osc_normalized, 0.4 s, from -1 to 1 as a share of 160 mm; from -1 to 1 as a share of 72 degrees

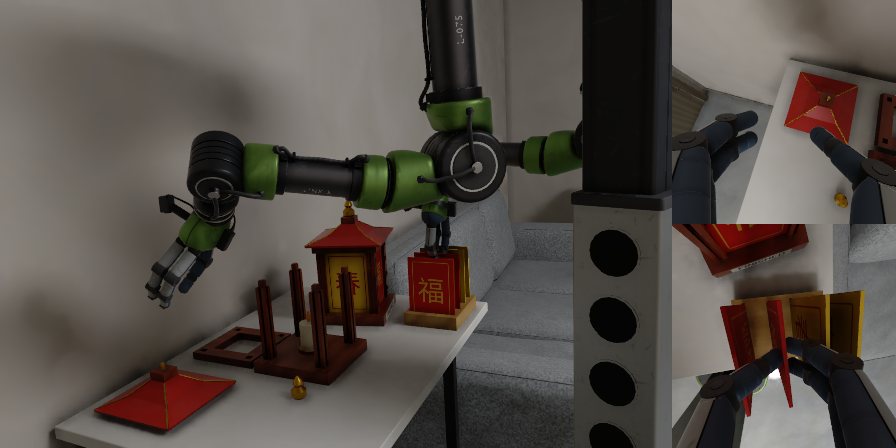R 399 -118 954, 14 -11 -98, 36 -92 16, 0, tips 0 -8 145, 12 7 147, -12 7 147. L 372 523 1047, 43 39 -82, 56 -82 -10, 51, tips 0 35 146, 12 -34 146, -12 -34 147. Base. Camera -460 856 1299, 77 -61 -19, -64 -77 -8

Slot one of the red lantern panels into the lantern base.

[0.011, 0.032, 0.394, -0.012, -0.026, 0.007, 1.00, 0.000, 0.000, 0.000, 0.000, 0.000, 0.000, 0.000, 0.000, 0.000, 0.000, 0.000, 0.000, 0.000, 0.000, 0.000, 0.18, 0.000, 0.000, 0.000, 0.000, 0.000, 0.000, 0.000, 0.000, 0.000, 0.000, 0.000, 0.000]
